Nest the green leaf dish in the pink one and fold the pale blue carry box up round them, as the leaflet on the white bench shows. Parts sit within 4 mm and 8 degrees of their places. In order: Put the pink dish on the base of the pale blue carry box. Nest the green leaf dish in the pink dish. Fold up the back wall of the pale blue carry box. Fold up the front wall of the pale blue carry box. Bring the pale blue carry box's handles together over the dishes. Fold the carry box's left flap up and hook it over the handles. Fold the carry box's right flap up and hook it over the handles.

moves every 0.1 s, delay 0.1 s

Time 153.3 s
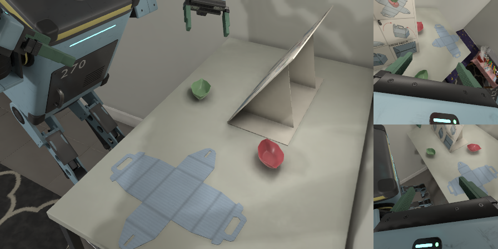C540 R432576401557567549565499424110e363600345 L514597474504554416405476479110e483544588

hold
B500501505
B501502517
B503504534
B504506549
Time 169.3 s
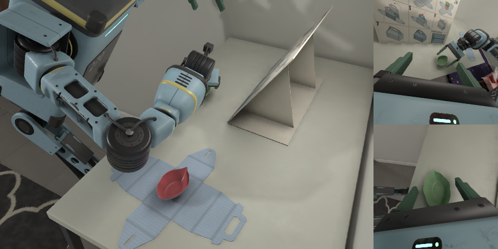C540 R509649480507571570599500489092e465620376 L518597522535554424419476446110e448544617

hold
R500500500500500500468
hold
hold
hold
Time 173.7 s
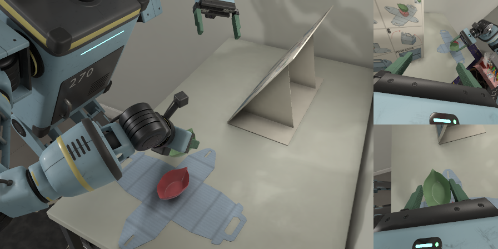C540 R494637396536571560586500449064e407613334 L522597469510554417407476472110e483544580

R489501453500504500500e471495494
R490502461500503500500e476495496
R493501472500503500500e485497498
R497501485e492499499
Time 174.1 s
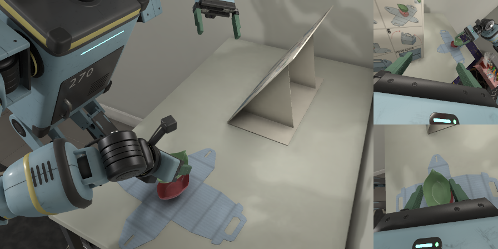C540 R490638378540571558583500444064e394610331 L522597469511554417407476472110e483544580

R499501494
hold
hold
hold
R502510501500501500500
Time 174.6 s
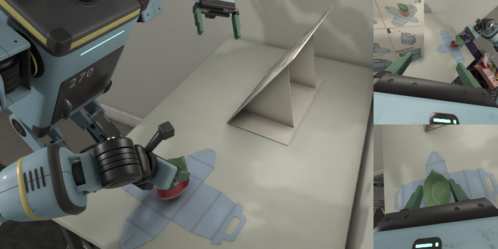C540 R489638375540571558582500443064e392610330 L522597469511554417407476472110e483544580

R504519502
R504521502500501500500
R502518501
R500510500
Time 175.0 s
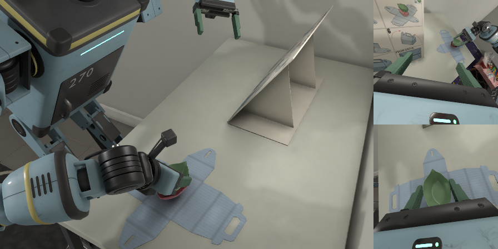C540 R490644376541571557582500442064e392612331 L522597469511554417407476472110e483544580

R500503500500500500520
hold
hold
hold
